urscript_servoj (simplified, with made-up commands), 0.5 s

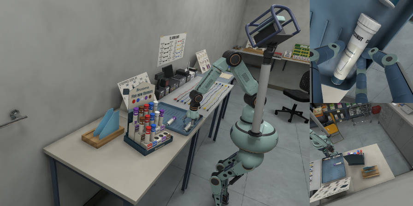R joints -39 30 114 -11 32 -132, 330 279 26, -1 -2 -100, -100 1 1, 22, tips 0 -40 147, 8 4 147, -8 4 147. Torso joints 278. Base. Camera -80 1707 853, 41 -81 -41, -86 -49 11
servoj([-0.6790, 0.5153, 1.9902, -0.1859, 0.5582, -2.3000])
rq_move(215)
set_thumb([0.000, -0.040, 0.147])
set_index([0.008, 0.004, 0.147])
set_middle([-0.008, 0.004, 0.147])
set_torso([0.278])
set_base([0.000, 0.000, 0.0000])

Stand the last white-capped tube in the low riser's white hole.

servoj([-0.6790, 0.5161, 1.9911, -0.1878, 0.5555, -2.2980])
rq_move(248)
set_thumb([0.000, -0.017, 0.146])
set_index([0.007, 0.003, 0.147])
set_middle([-0.004, 0.002, 0.145])
